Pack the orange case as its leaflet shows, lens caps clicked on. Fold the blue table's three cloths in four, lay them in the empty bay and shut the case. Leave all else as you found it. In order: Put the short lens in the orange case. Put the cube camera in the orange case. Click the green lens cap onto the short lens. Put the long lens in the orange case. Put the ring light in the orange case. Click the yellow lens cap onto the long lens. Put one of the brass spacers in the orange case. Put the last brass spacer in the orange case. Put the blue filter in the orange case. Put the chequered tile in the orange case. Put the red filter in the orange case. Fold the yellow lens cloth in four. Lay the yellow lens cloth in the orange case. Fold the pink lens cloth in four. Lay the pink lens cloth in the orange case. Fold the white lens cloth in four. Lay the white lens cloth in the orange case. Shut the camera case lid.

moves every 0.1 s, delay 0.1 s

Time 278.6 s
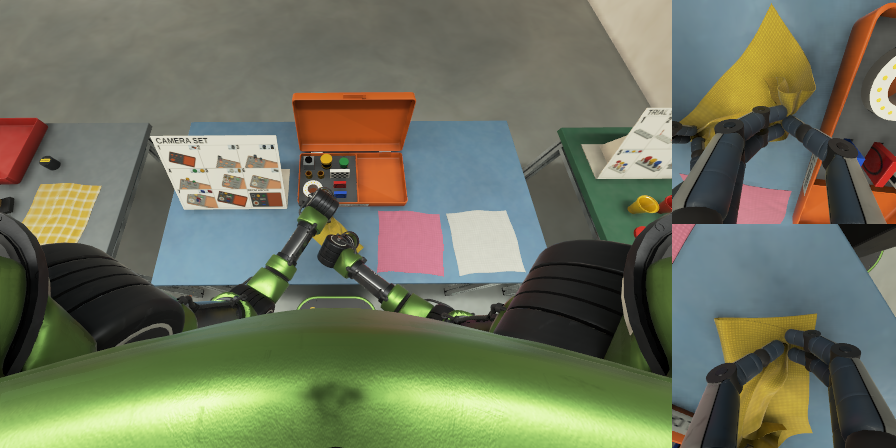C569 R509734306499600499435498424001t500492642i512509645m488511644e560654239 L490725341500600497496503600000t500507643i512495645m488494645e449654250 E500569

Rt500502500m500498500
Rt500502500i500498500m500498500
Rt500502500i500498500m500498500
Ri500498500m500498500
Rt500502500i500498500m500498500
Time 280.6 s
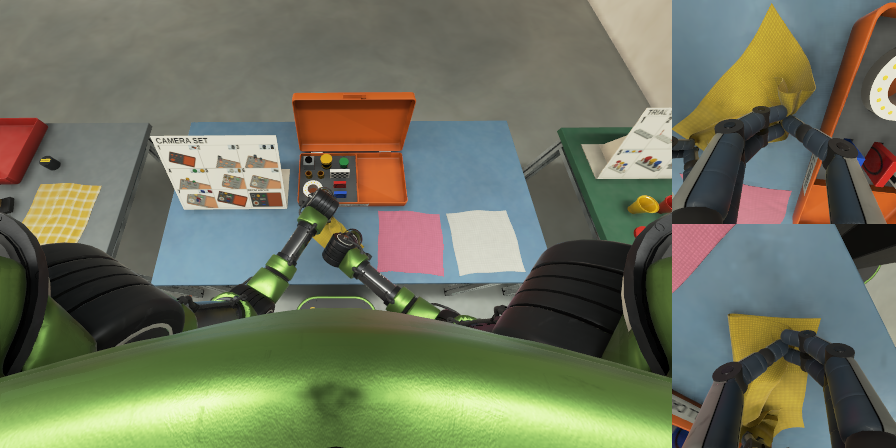C569 R511730307499600498444498417000t500496643i512505645m488506644e563654236 L490725341500600497496503600000t500507643i512495645m488494645e449654250 E500569

R507490501500493500500t500499503i500499502m500499502
R506491501500494500500
R505493501500495500500
R503495500t500501499i500498499
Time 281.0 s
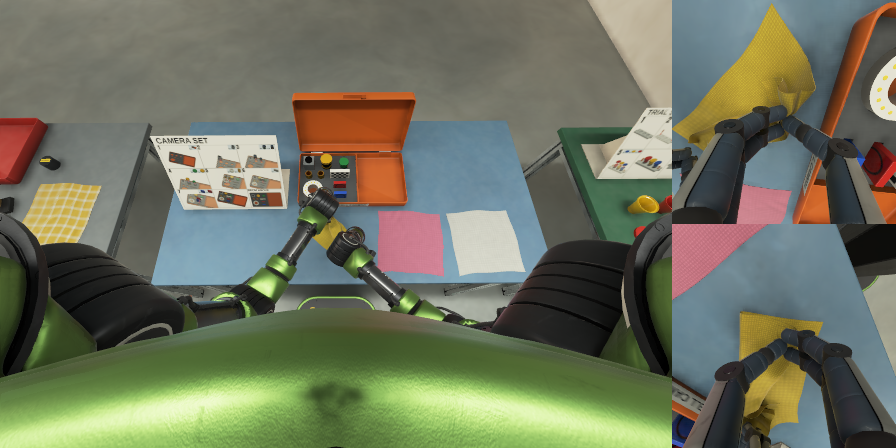C569 R514727307499600498451498413000t500495646i512505647m488506647e565653233 L490725341500600497496503600000t500507643i512495645m488494645e449654250 E500569

Rt500505498i500495498m500496499
Rt500508496i500493497m500494497
Rt500504498i500496498m500497498
Rt500501499i500498499m500499499
Rt500502500
hold
R503498500501502501500t500501500i500499500m500499500 L499496499
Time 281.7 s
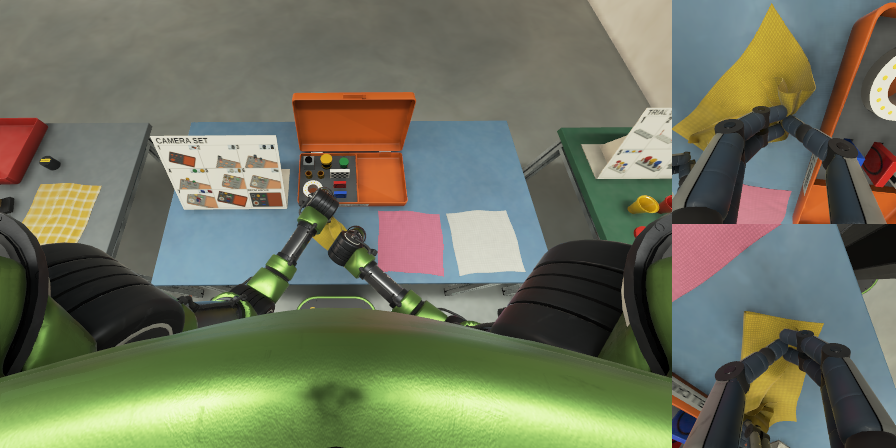C569 R514726307499600498452498412000t500496645i512504646m488505646e566653233 L490725341500600497496503600000t500507643i512495645m488494645e449654250 E500569

R507495501502505502500t500499500i500500499m500499500 L499492498
R514491503505510505500t500489500i500509500m500509500 L498484497500499500500
R519488504507514507500t500488500i500509500m500509500 L498478497
R523486506509516510500t500491500i500509500 L497472496
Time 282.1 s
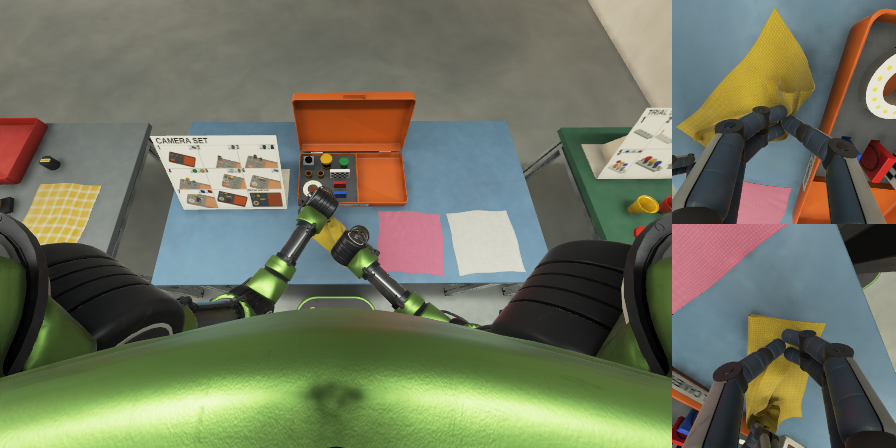C569 R517724308495600502445499417005t500488645i512510646m488511646e568653230 L489721341500600497495503600000t500507643i512495645m488494645e448654249 E500569

R523485506511516512500t500495500i500505500m500504500 L497471496500499500500
R520487507513514514500t500492500i500509500m500508500 L496470496501499500500
R514489507515510516500i500507501 L496470496
R509491507516506518500t500492500i500509500m500510500 L496469496501499500500
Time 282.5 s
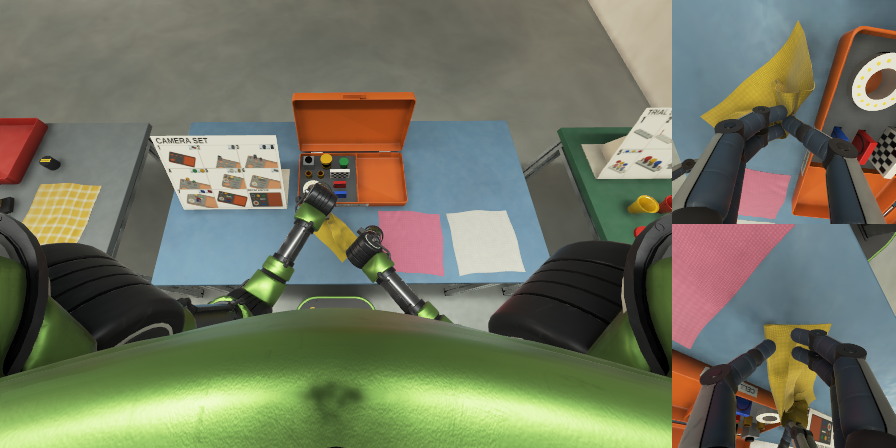C569 R523721311484598514434500425020t500480645i512518646m488517646e571651223 L488713340501600498494502600000t500507643i512495645m488494645e447654248 E500569

R506493506517503518500t500494500i500505500m500506500 L497469496501499500500
R503494505516501516500t500492500i500509500m500509500 L497469496502498500500
R502495503514500514500t500491500i500510500m500510500 L497469496
R501497502510500509500 L497469496503499500500
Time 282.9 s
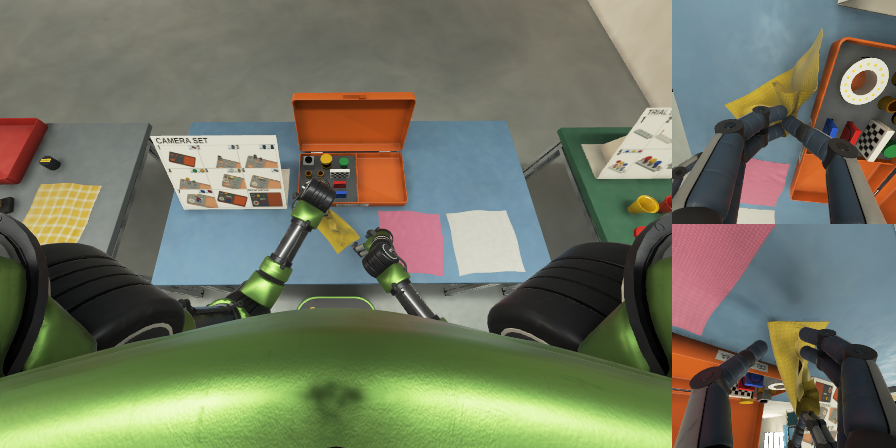C569 R524718314467589531431500428038t500472645i512527647m488527646e574648214 L487704339501600500493500600000t500507643i512495645m488494645e447655247 E500569

L497469497503499500500
L497470497504499500500
R499499499501500501500 L497470497504499500500
L497470497504499500500
